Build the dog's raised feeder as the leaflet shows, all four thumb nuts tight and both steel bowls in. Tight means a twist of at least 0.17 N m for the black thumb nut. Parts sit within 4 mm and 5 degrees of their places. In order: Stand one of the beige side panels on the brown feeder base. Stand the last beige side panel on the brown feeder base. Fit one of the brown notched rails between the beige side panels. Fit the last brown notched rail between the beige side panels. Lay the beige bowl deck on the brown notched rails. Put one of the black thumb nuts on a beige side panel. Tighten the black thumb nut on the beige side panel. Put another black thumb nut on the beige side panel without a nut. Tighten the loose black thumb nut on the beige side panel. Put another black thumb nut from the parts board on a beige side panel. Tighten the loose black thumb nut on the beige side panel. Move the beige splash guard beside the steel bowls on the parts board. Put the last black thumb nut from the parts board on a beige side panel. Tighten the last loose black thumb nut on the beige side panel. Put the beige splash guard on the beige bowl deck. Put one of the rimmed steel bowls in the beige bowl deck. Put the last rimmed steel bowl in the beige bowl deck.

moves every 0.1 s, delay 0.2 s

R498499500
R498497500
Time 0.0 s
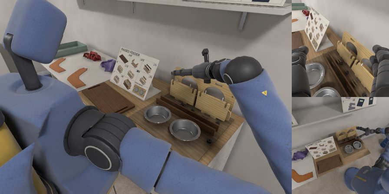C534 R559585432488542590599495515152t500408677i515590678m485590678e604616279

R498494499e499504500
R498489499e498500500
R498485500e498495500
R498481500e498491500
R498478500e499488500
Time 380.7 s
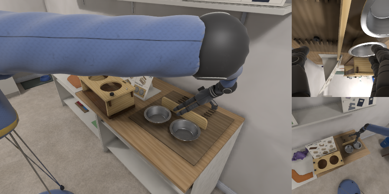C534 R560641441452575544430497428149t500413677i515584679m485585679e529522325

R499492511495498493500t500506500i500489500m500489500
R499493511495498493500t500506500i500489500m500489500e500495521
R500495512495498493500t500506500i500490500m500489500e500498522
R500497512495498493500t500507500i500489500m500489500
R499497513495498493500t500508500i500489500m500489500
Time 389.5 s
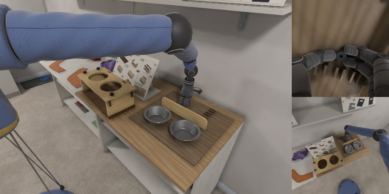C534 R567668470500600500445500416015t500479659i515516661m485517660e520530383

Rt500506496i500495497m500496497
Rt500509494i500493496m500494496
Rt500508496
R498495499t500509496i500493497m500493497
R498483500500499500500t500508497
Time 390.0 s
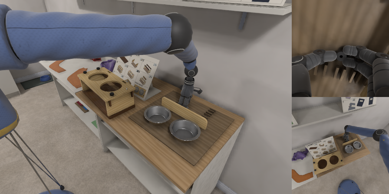C534 R567668470500600500445500416012t500481657i515515660m485516659e520530383

R497470501500496500500
R493464504499487500500
R488467507499478500500
R484475509499472500500e497489508
R482484507500469500500
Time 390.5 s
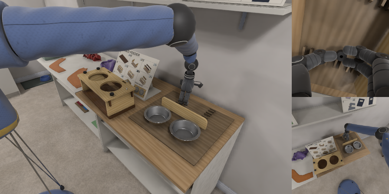C534 R565657471500600500457500410012t500481658i515515660m485516660e521524381

R478488505500468501500
R475487504500468501500e500495500
R470486503499469500500e501496497
R468486501499469500500
R465485500500469500500
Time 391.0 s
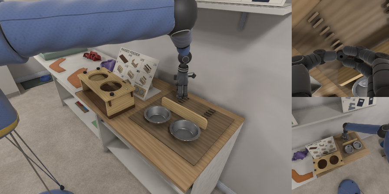C534 R555649475500600500512500401012t500481658i515515660m485516660e521516380

R462485498500469501500
R460485496499469501500e502495493
R459484497499469501500e502496493
R458485496500469501500
R457485496500469501500
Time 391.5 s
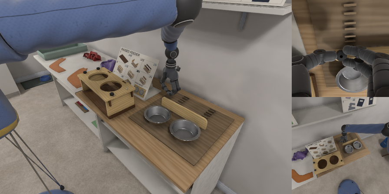C534 R536642474501600500565500424012t500481658i515515660m485516660e522509376

R455485494499469501500
R455484494499469500500
R456484493499469500500
R456484493499469501500
R454484493499469501500
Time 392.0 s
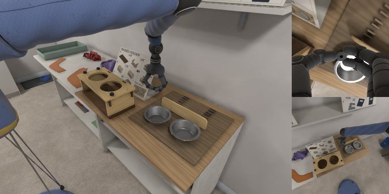C534 R513635472501600500596499471012t500481658i515515660m485516660e521501374

R452484493500471501500e495483504
R447482492500481501500
R443481491499491501500
R447484493499497501500
R457491495
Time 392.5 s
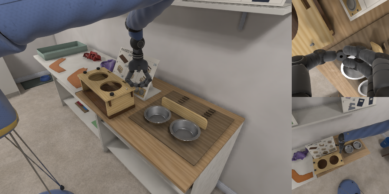C534 R488626468501600500599499517012t500481658i515515660m485516660e519491375

R474504497
R488514498
R496512499
Rt500507497i500492496m500492496
hold
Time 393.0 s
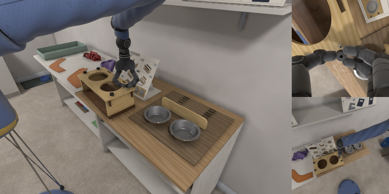C534 R473627465500600499598500519012t500481658i515515660m485515660e517491380

hold
R497499506501500500500
R496501511
R496501511e497501509
R496501507
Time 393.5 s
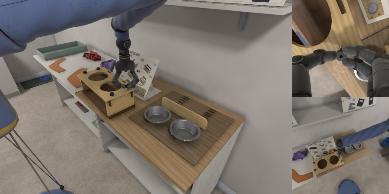C534 R472628467500600500598500518011t500481658i515514660m485515659e517492381

hold
R498501500
R499502499
R499503499
R499503500
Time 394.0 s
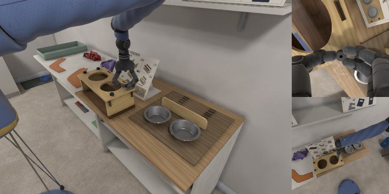C534 R472629470500600500598500518011t500481658i515514660m485515659e516492384

R499504500
R499504500
R499504500
R499504499m500494499
hold
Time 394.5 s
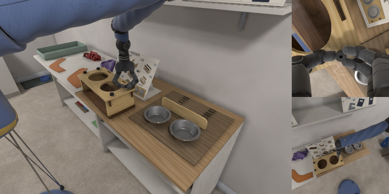C534 R472630470500600500598500518011t500480658i515514659m485514658e516493384

hold
R499500499
R499497499
R499495500
R499494499
